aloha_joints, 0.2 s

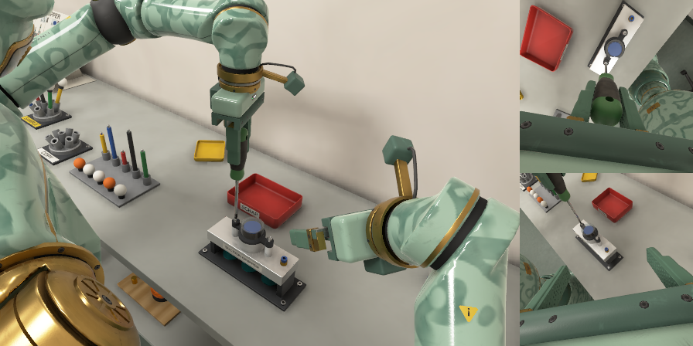R joints 38 66 1 124 -102 100 -52, 417 -259 271, 29 69 -66, 92 -39 0, 110. L joints 121 7 -88 88 -107 117 -18, 430 -29 277, 1 1 -100, -88 -48 -1, 32. Torso joints 300. Base. Camera 80 -455 614, 57 60 -57, 75 -66 5
[2.118, 0.117, -1.544, 1.531, -1.875, 2.046, -0.320, 0.29, 0.668, 1.144, 0.013, 2.165, -1.782, 1.749, -0.901, 1.00, 0.300, 0.000, 0.000, 0.000]

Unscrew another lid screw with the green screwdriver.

[2.071, 0.117, -1.503, 1.527, -1.937, 2.092, 0.141, 0.00, 0.671, 1.143, 0.010, 2.162, -1.783, 1.749, -0.903, 1.00, 0.299, 0.000, 0.000, 0.000]
